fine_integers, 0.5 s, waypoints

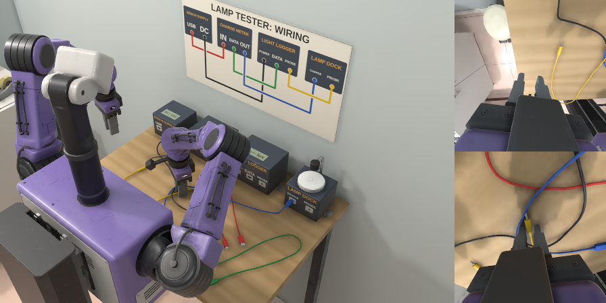R 419 115 13, 0 0 -100, -46 -89 0, 18. L 396 394 148, 0 0 -100, -27 -96 0, 25. Base. Camera -326 -681 1104, 59 48 -65, 63 -78 0
41917,11492,1322,-30477,7417,9,1794,39556,39418,14758,31078,-4274,22,2520,0,0,0

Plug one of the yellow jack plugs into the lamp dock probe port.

43117,10910,1490,-30486,7437,13,1795,39537,39438,14752,31076,-4273,24,2520,16,0,-1
